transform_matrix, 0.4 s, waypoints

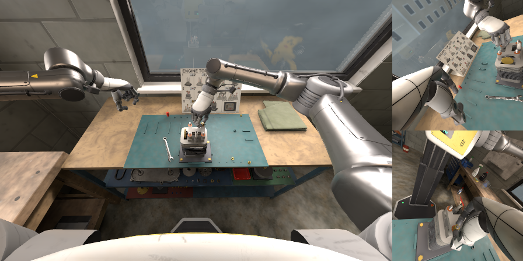R 557 -25 208, -3 1 -100, -79 62 3, 2, tips 18 38 122, 19 64 124, 7 47 80, -11 44 71. L 582 289 295, 0 0 -100, -81 58 0, 13, tips 16 -30 123, 18 -72 124, 7 -47 80, -11 -44 71. Base. Head 0 50. Camera 135 5 669, 64 0 -77, 0 -100 0
right matrix: -0.619 -0.785 -0.025 0.557 -0.786 0.619 0.010 -0.025 0.008 0.026 -1.000 0.208; gripper: 0.002; thumb: 0.018 0.038 0.122; index: 0.019 0.064 0.124; middle: 0.007 0.047 0.080; ring: -0.011 0.044 0.071
left matrix: -0.581 -0.814 -0.005 0.582 -0.814 0.581 -0.003 0.289 0.005 0.002 -1.000 0.295; gripper: 0.013; thumb: 0.016 -0.030 0.123; index: 0.018 -0.072 0.124; middle: 0.007 -0.047 0.080; ring: -0.011 -0.044 0.071
base: 0.000 0.000 0.000
head: -0.001 0.873

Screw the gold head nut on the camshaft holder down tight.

right matrix: -1.000 -0.025 -0.001 0.557 -0.025 0.999 0.023 -0.029 0.000 0.023 -1.000 0.208; gripper: 0.000; thumb: 0.018 0.045 0.119; index: 0.020 0.058 0.121; middle: 0.007 0.047 0.074; ring: -0.011 0.044 0.066
left matrix: -0.581 -0.814 -0.004 0.581 -0.814 0.581 -0.001 0.288 0.003 0.003 -1.000 0.297
